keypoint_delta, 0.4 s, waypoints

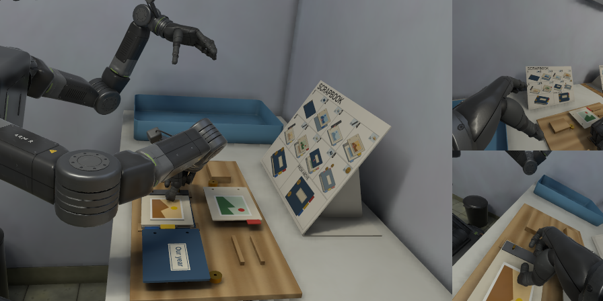R -95 500 981, -26 97 -1, -18 -4 98, 24, tips 17 19 106, 17 72 108, 6 43 74, -10 41 64, -22 40 58. L -73 229 1352, 33 66 -68, -94 28 -18, 96, tips 15 12 123, 21 -106 124, 4 -106 125, -13 -107 122, -28 -104 102. Base. Camera 521, 3 36 93, 100 -10 0

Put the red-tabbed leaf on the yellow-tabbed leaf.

R468460498560506508562509499t500502500i500500500m500500500r500500502l501498502 L500500500499499500499499500 B500500500
